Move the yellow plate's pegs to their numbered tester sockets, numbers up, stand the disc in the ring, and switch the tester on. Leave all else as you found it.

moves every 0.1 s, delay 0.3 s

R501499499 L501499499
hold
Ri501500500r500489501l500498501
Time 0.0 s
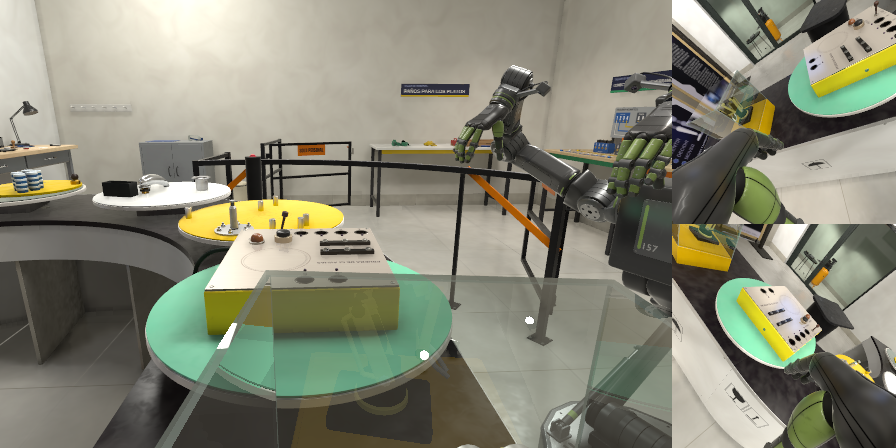C515 R596527513500600499409499458096t515488623i521606624m504606625r487607622l472604602e640524581 L625528414500600500591500542096t515512623i521394624m504394625r487393622l472396602e700513379

Ri502500500m501500500r500458494l502476507
Rm502500500r502436467l506446496
Rm502500500r503448447l507438468
Ri501500500r502475456l504461454
Rl502488462
hold
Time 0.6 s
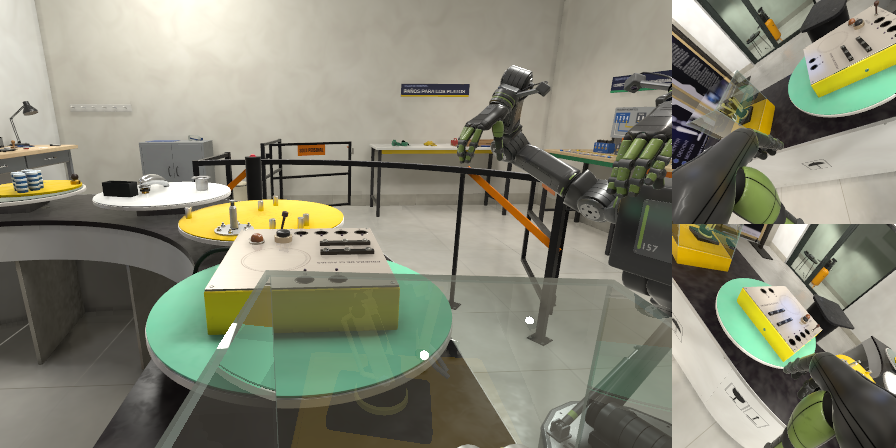C515 R595527513500600499409499458096t515488623i523605624m505606625r488564615l474579609e640524581 L625528414500600500591500542096t515512623i521394624m504394625r487393622l472396602e700513379

Rr500501495l501500494
R502497500l500500498 L502497500
R502492500e500493500 L502493500e500493500
R502485499e500486500 L501486500e500486499
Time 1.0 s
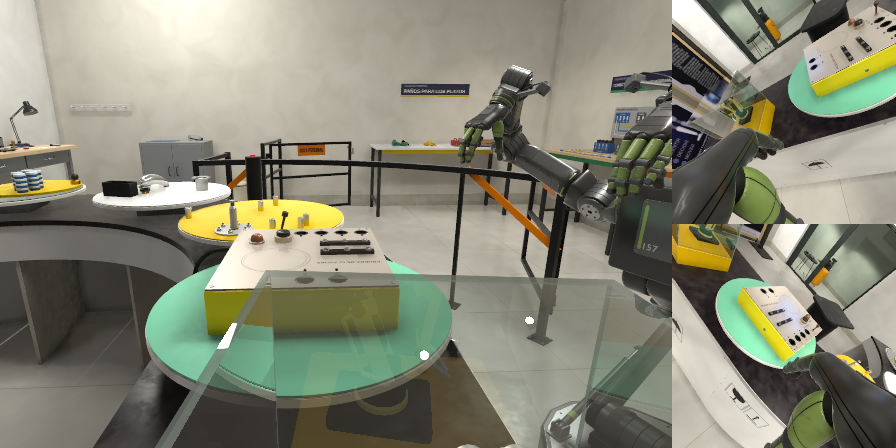C515 R595527513500600499409499458096t515488623i524605624m506606625r490539571l479539562e640524581 L625528414500600500591500542096t515512623i521394624m504394625r487393622l472396602e700513379

R501479499e500480500 L501480499e500480499
R501475499e500477499 L501475499e500478501
R501472499e500476498 L502472499e500477502
R502475499e500478499 L502475500e500478501
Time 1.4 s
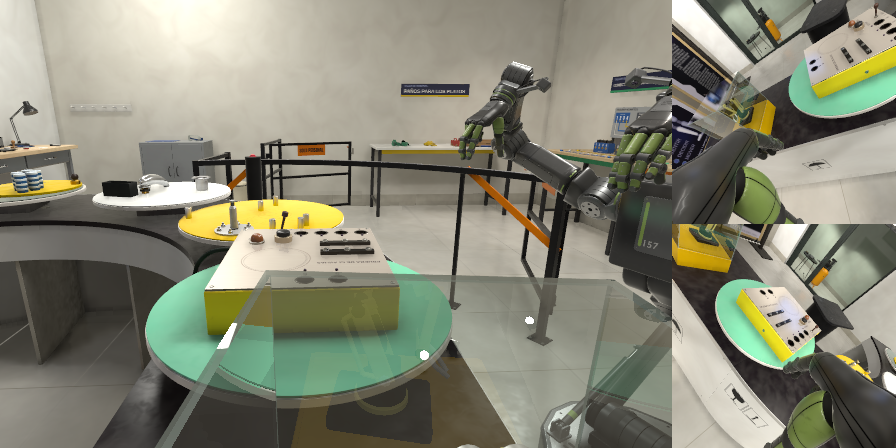C515 R596523513500600499409499458096t515488623i524605624m506606625r490540567l478539560e640521581 L625525414500600500591500542096t515512623i521394624m504394625r487393622l472396602e700510379

R502478500e500479500 L502478499e500479500
R501479500e500480500 L501479499e500479500
R501478500e500479500 L501478499e500479500
R502478499e500479500 L502478500e500479500
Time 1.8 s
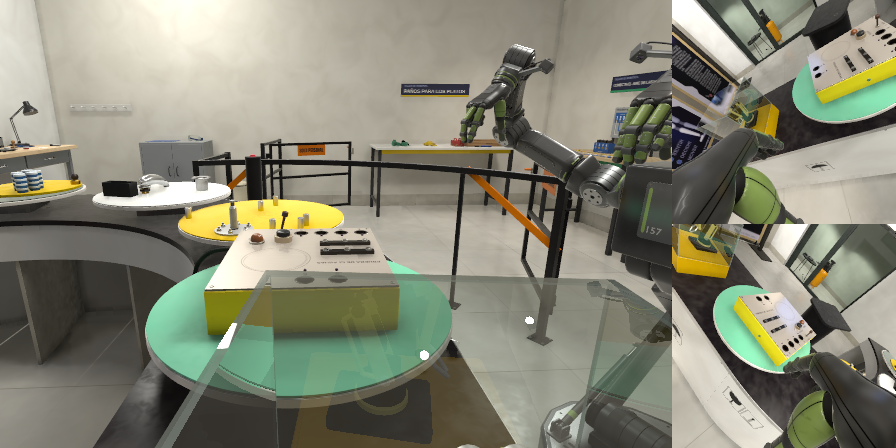C515 R596513513500600499409499458096t515488623i524605624m506606625r490540567l478539560e640511580 L625515414500600500591500542096t515512623i521394624m504394625r487393622l472396602e700500380

R502478499e500479500 L502479500e500480499
R502478499e500479500 L502478499e500479500
R502478499e500479500 L502478499e500479500
R502478499e500479500 L502478499e500479500
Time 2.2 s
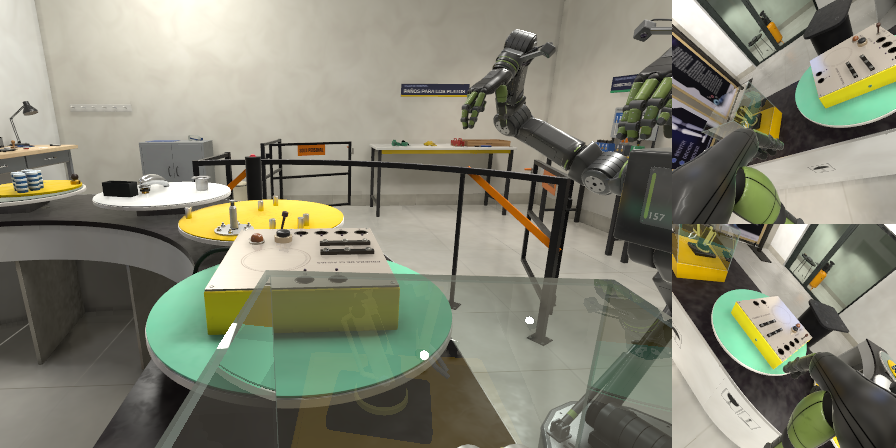C515 R595504513500600499409499458096t515488623i524605624m506606625r490540567l478539560e640502580 L625505414500600500591500542096t515512623i521394624m504394625r487393622l472396602e700491380

R502478500e500480500 L502479500e500479500
R502480500e500481501 L502481499e500480499
R502485500e500483503 L502485499e500482497
R501492499 L501492499e500489498
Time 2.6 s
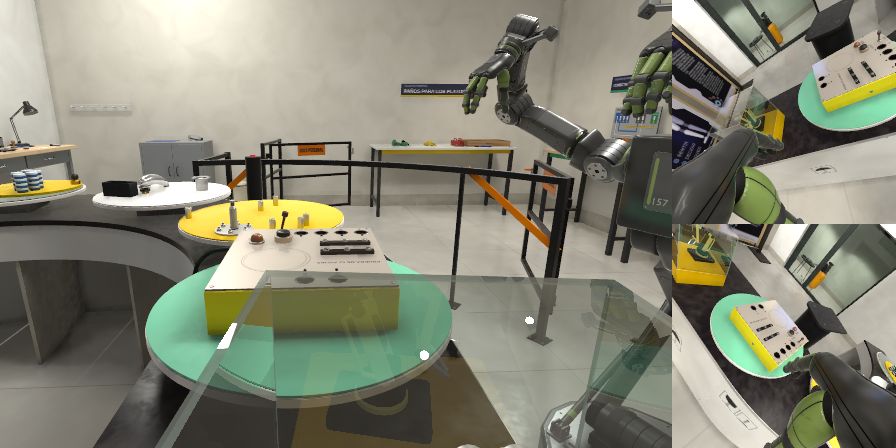C515 R596495513500600499409499458096t515488623i524605624m506606625r490540567l478539560e640493580 L625497414500600500591500542096t515512623i521394624m504394625r487393622l472396602e700482380

R501497499 L501497500
hold
hold
hold
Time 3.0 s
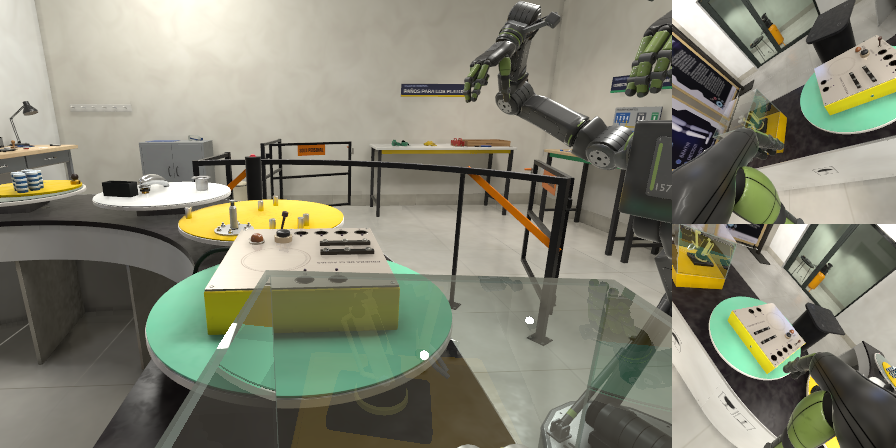C515 R596489513500600499409499458096t515488623i524605624m506606625r490540567l478539560e640486581 L625490414500600500591500542096t515512623i521394624m504394625r487393622l472396602e701475379

hold
B500499501
B499496503
B497491506
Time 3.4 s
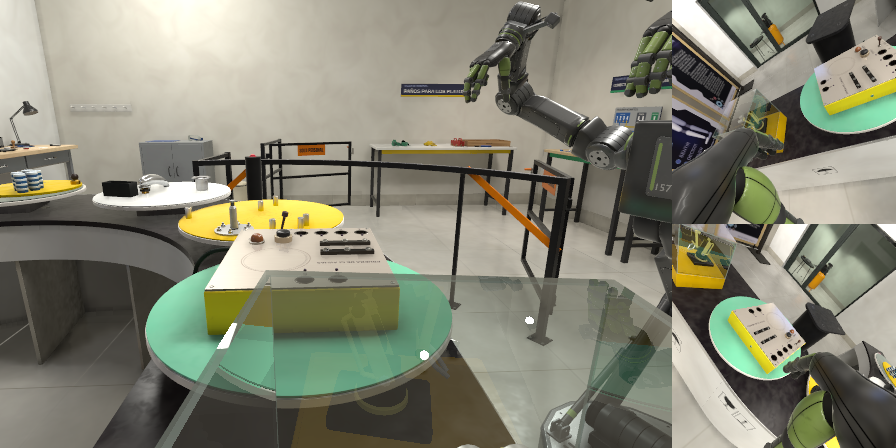C515 R595489513500600499409499458096t515488623i524605624m506606625r490540567l478539560e640487581 L625491414500600500591500542096t515512623i521394624m504394625r487393622l472396602e700475379

B496487509
B494483513
B493479516
B492474518
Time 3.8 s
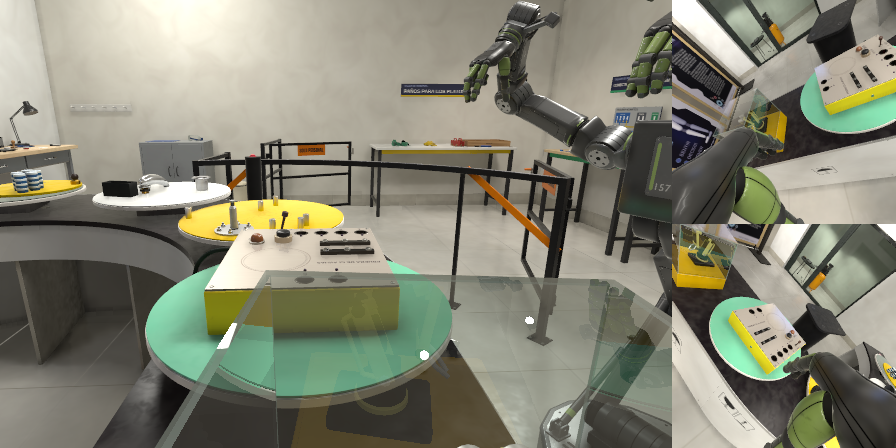C515 R595489513500600500410500457096t515488623i524605624m506606625r490540567l478539560e639487582 L625491414500600500590500543096t515512623i521394624m504394625r487393622l472396602e701475381

B491470521
B490466524
B489463527
L501499501 B488460529
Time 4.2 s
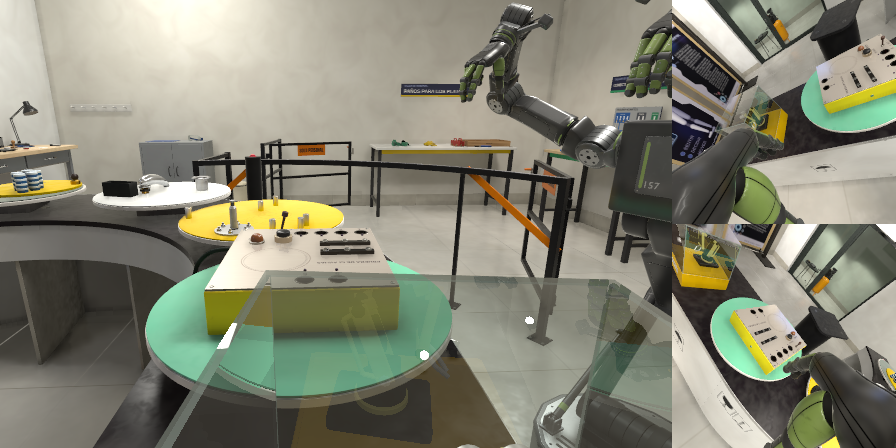C515 R593489517500600499412499453096t515488623i524605624m506606625r490540567l478539560e633487587 L627490419500600500588500547096t515512623i521394624m504394625r487393622l472396602e705475389

B487456532
B487452534
B486449536
B485447538
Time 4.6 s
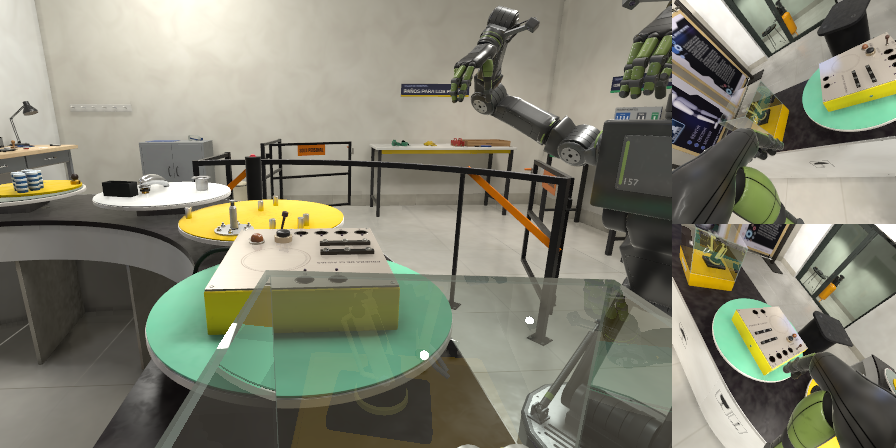C515 R588489523500600499416499446096t515488623i524605624m506606625r490540567l478539560e623487596 L630491428500600500584500554096t515512623i521394624m504394625r487393622l472396602e710475404

B484444541
B484442542
B483440543
B483438545
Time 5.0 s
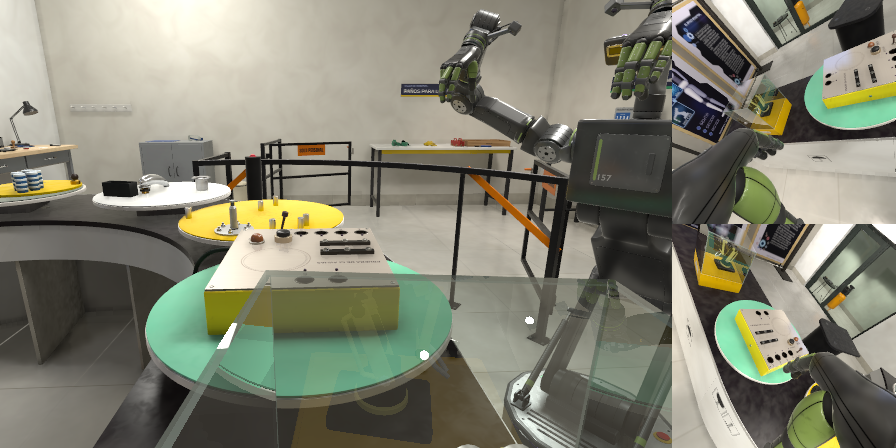C515 R581489530500600499422499438096t515488623i524605624m506606625r490540567l478539560e608487607 L633491441500600500578500562096t515512623i521394624m504394625r487393622l472396602e714475425

B482436546
B482435547
B481434547
B481433548
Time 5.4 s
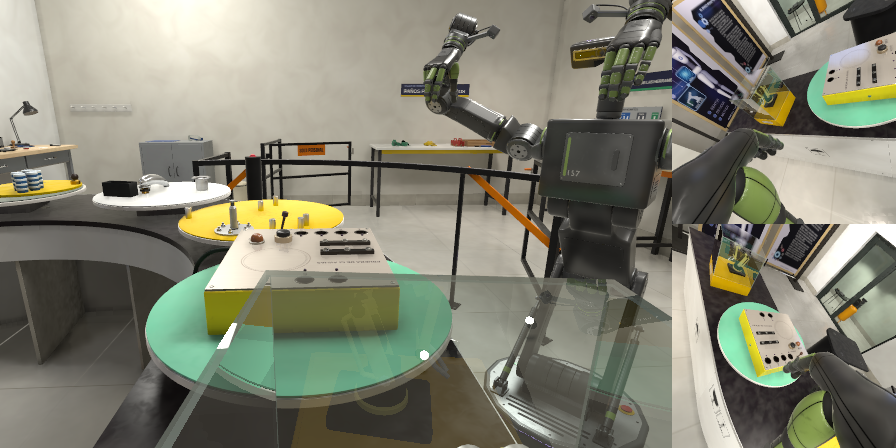C515 R571489538500600499431499428096t515488623i524605624m506606625r490540567l478539560e588487617 L634491455500600500569500572096t515512623i521394624m504394625r487393622l472396602e717475451

B482432548
B482432549
B482432549
B481433548
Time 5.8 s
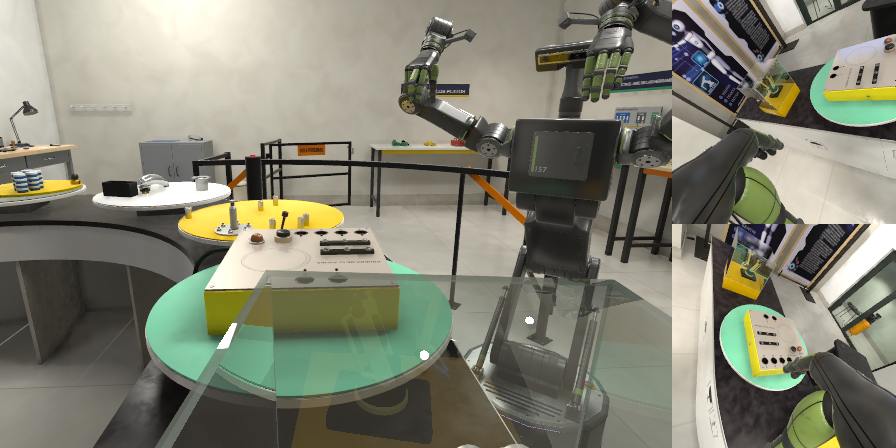C515 R560489545500600499441499419096t515488623i524605624m506606625r490540567l478539560e565487626 L634491472500600500558500581096t515512623i521394624m504394625r487393622l472396602e717475479

B482434547
B482435547
B482436546
B482437545
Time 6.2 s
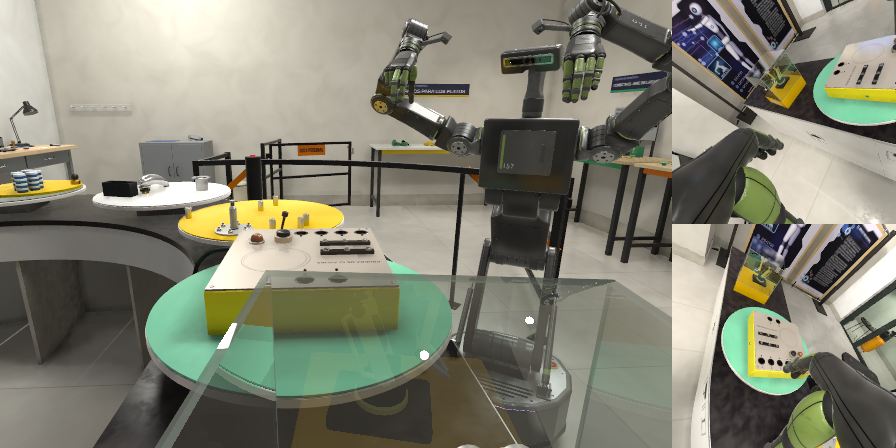C515 R546489550500600499454499411096t515488623i524605624m506606625r490540567l478539560e540486631 L630491489500600500546500589096t515512623i521394624m504394625r487393622l472396602e711475508

B483439544
B484441543
B484444540
B485446539
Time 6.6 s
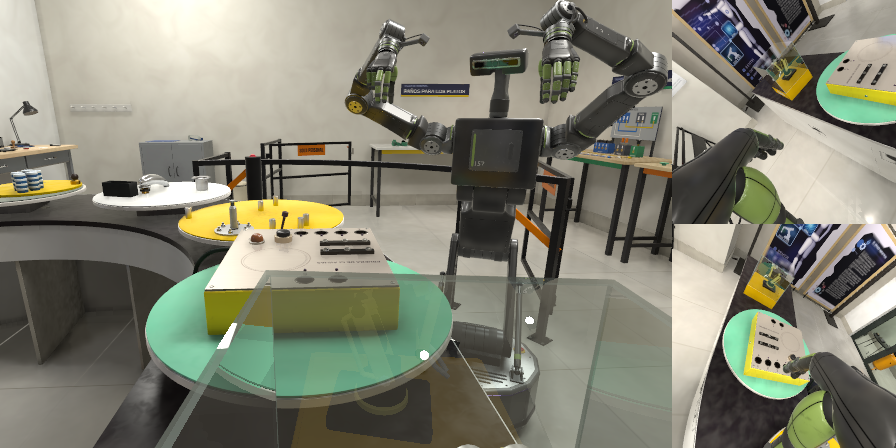C515 R534489553500600499467499406096t515488623i524605624m506606625r490540567l478539560e516487633 L625490505500600500533500594096t515512623i521394624m504394625r487393622l472396602e703475535

B486449537
B486452535
B486455532
B488458530
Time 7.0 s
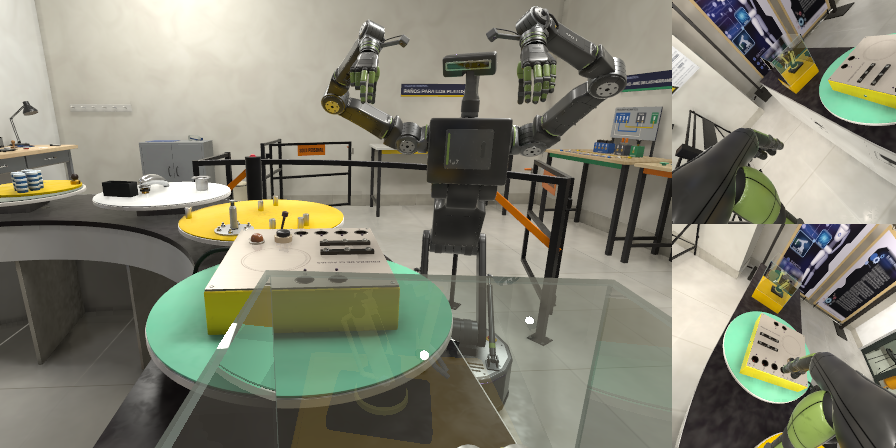C515 R522489555500600499478499402096t515488623i524605624m506606625r490540567l478539560e495486631 L619490518500600500521500598096t515512623i521394624m504394625r487393622l472396602e692475557

B489462527
B490466524
B491470522
B492474519
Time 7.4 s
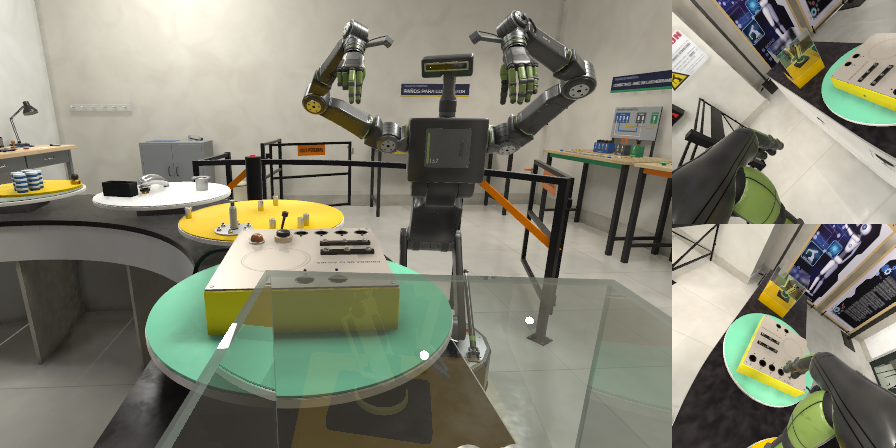C515 R512489555500600499488499401096t515488623i524605624m506606625r490540567l478539560e478486628 L612490528500600500512500599096t515512623i521394624m504394625r487393622l472396602e682475574

B493478516
B494482513
B496486510
B497490507
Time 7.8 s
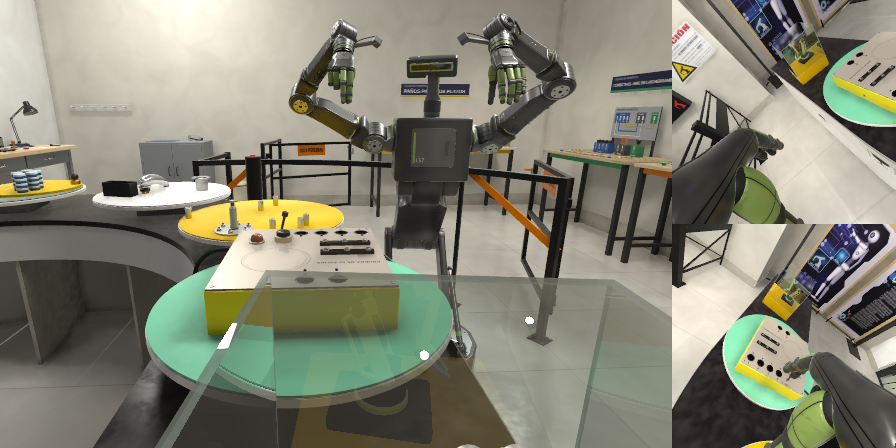C515 R506489554501600499495499400096t515488623i524605624m506606625r490540567l478539560e467486625 L608491534500600500505500600096t515512623i521394624m504394625r487393622l472396602e674475585

B498494504
hold
hold
hold
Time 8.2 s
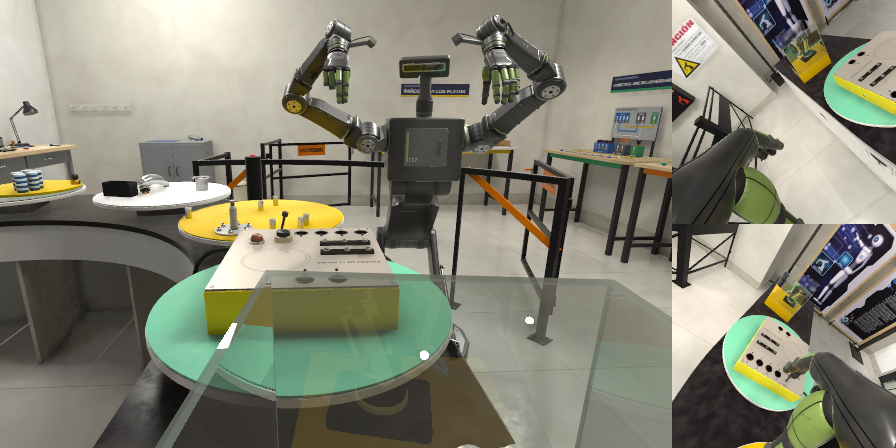C515 R503489554501600499498499400096t515488623i524605624m506606625r490540567l478539560e462486623 L605490537500600500502500600096t515512623i521394624m504394625r487393622l472396602e670475590

hold
hold
hold
hold
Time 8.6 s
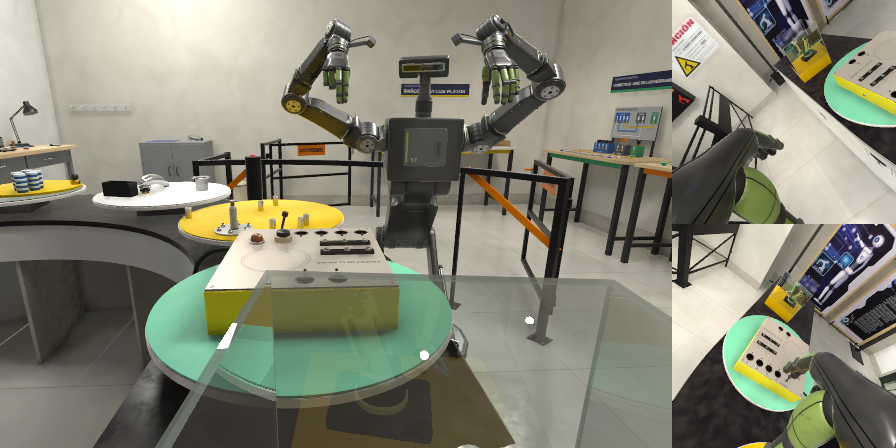C515 R503489554500600499498499400096t515488623i524605624m506606625r490540567l478539560e461486623 L605491537500600500501500600096t515512623i521394624m504394625r487393622l472396602e669475590

R503499500500501498500
R504500499500502496500
R504501498500503494500
R505502498500504492500
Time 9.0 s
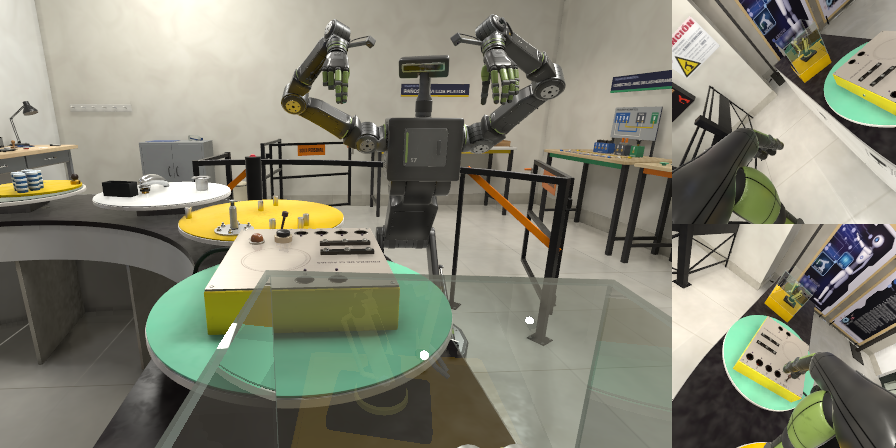C515 R503489554501600499498499400096t515488623i524605624m506606625r490540567l478539560e461487623 L605490537500600500501500600096t515512623i521394624m504394625r487393622l472396602e669475590

R506503497500505490500
R507503496500506488500
R507503495501507485500
R508503494501508482500
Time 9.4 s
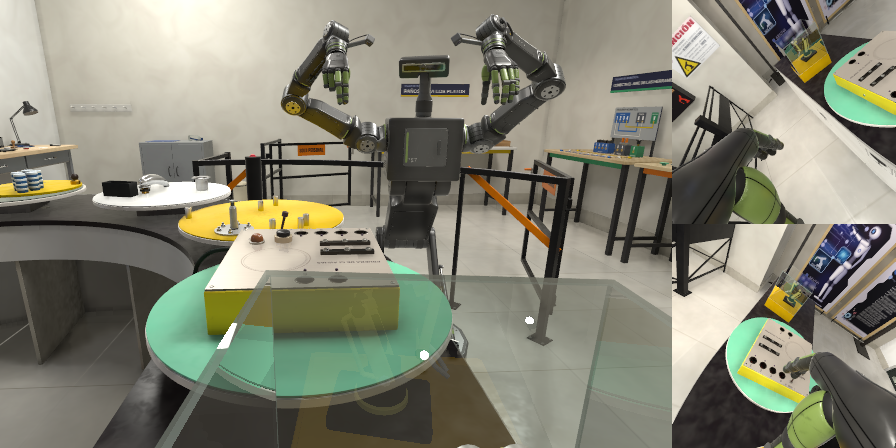C515 R504490552509600499494500400096t515488623i524605624m506606625r490540567l478539560e461488623 L605491537500600500501500600096t515512623i521394624m504394625r487393622l472396602e669475590

R508502493502509481500
R508501493503510479500
R508501493504512476500
R507500492504513474500
